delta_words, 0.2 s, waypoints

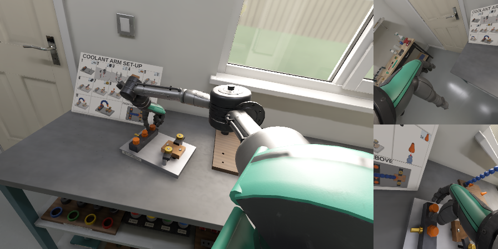R -92 416 617, 1 100 0, 67 -1 74, 31, tips 14 24 125, 24 69 125, 6 71 125, -10 41 60, -22 41 54. L -356 -2 224, 0 100 0, 80 0 -60, 96, tips 15 12 123, 21 -106 124, 4 -106 125, -13 -107 122, -28 -104 102. Base. Head -53 26. Camera 486, 8 53 84, 99 -15 0

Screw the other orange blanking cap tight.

R left 1 up 1 near 2 ccw 51 open 1t500500500i500500500m500499501r500498504l500499504 L right 0 tipaway 0 B500500500 E504498
